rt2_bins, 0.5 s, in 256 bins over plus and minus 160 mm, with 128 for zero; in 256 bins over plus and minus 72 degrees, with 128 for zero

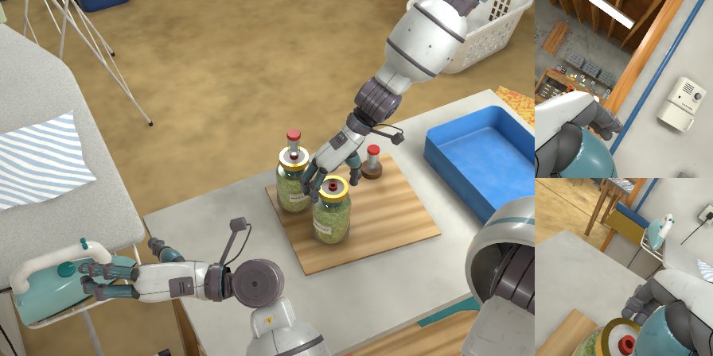R 585 -81 185, 0 -1 -100, 45 89 0, 90, tips 21 2 153, 30 113 155, 6 113 155. L 627 502 473, 95 0 -31, -10 -95 -30, 119, tips 21 14 152, 30 -130 154, 6 -130 154. Base. Camera -82 897 1481, 46 -51 -73, -77 -64 -4

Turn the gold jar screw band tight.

0 128 129 128 128 128 140 62 128 128 128 128 128 128 128 128 128 128 128 128 128 128 128 0 128 128 128 128 128 128 128 128 128 128 128 128
